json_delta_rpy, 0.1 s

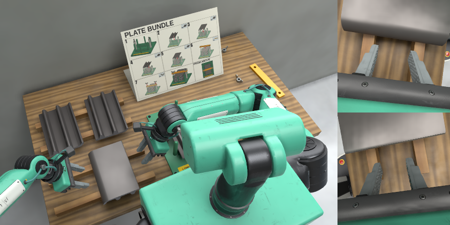R 396 66 95, 2 50 -86, 100 -6 -1, 41. L 409 282 81, -2 -53 -85, -100 5 0, 52. Base. Camera -77 217 1100, 49 -26 -83, -42 -91 3

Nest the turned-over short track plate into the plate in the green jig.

{"right": {"position": {"x": 0.4, "y": 2.7, "z": -2.4}}, "left": {"position": {"x": -0.6, "y": -1.3, "z": -2.6}, "rotation": {"roll": -0.1, "pitch": 0.1, "yaw": 0.0}, "grip": 0.37}}
